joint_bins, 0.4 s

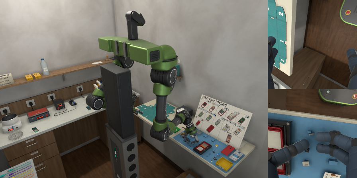R joints -17 -12 99 -43 -93 -89, 368 -217 925, -7 -7 -100, -25 97 -6, 10, tips 0 -14 129, 12 13 131, -12 13 131. L joints 8 -56 137 0 -94 0, 159 232 1010, 45 6 -89, -88 -13 -45, 126, tips 0 75 145, 12 -74 147, -12 -74 147. Torso joints 831. Base. Camera -585 -946 1931, 49 77 -41, 83 -55 -6

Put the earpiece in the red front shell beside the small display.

128 129 120 128 133 132 20 128 128 128 128 128 128 128 128 128 128 128 128 128 128 128 255 128 128 128 128 128 128 128 128 128 128 128 128 128
